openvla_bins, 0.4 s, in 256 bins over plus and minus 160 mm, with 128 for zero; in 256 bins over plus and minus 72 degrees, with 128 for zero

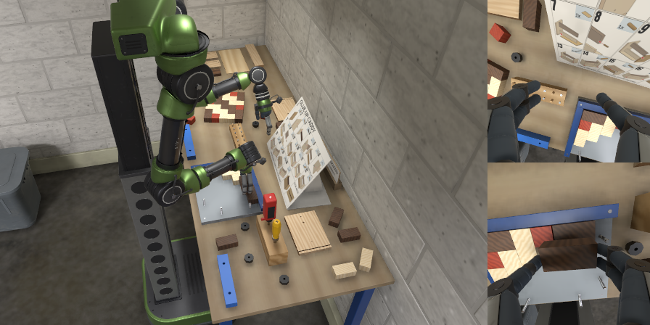R 4 82 1709, 0 72 69, 21 67 -71, 75, tips 0 -46 145, 12 46 147, -12 46 147. L 91 -171 1840, 5 60 80, 33 74 -58, 84, tips 0 51 146, 12 -50 147, -12 -50 147. Base. Camera 1345, 0 -72 -69

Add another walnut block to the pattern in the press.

120 132 131 128 127 127 121 128 128 128 128 128 128 128 128 128 160 66 184 120 77 77 194 128 128 128 128 128 128 128 128 128 128 128 128
